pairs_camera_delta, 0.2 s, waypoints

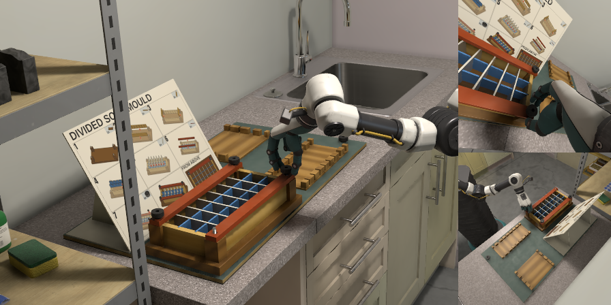R 133 33 1697, 5 92 39, -68 -25 69, 33, tips 15 22 125, 23 72 126, 7 70 126, -10 40 63, -22 40 57. Base. Camera 815, -6 -92 -39

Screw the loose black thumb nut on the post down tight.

position x=-1 y=+0 z=+2 rotation rx=-1.2 ry=-27.1 rz=-11.6 grip=-1 thumb thumb_x=+0 thumb_y=+0 thumb_z=+0 index index_x=+0 index_y=-2 index_z=+0 middle middle_x=+0 middle_y=+1 middle_z=+0 ring ring_x=+0 ring_y=+0 ring_z=+1 little little_x=+0 little_y=+0 little_z=+0 | base forward=+0 left=+0 turn_left=+0.0
